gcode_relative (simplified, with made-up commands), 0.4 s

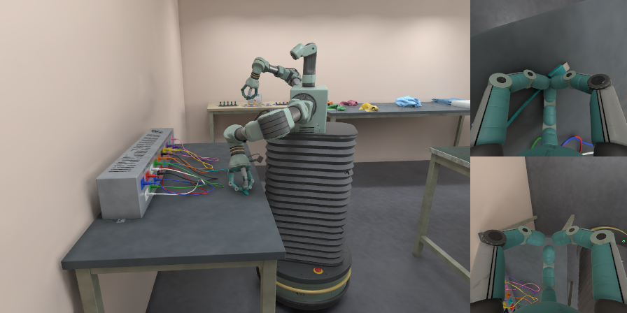R 423 -412 268, 36 -13 -93, -87 31 -38, 13, tips 0 -14 132, 12 7 132, -13 8 133. L 246 494 4, -26 47 -85, -42 73 53, 1, tips 0 11 133, 9 -2 132, -5 -1 134. Base. Camera 11 1543 487, 24 -92 -30, -97 -24 -2

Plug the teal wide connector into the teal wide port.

T1 G91 G1 X0.2 Y0.3 Z0.0 A0.0 B0.0 C0.0 S12.7
T2 G91 G1 X0.2 Y0.1 Z4.0 A0.0 B0.0 C0.0 S16.5
T2 M100 (thumb) 0.0 -15.5 -13.3
T2 M100 (index) -19.2 11.1 -20.7
T2 M100 (middle) 17.0 9.8 -23.5
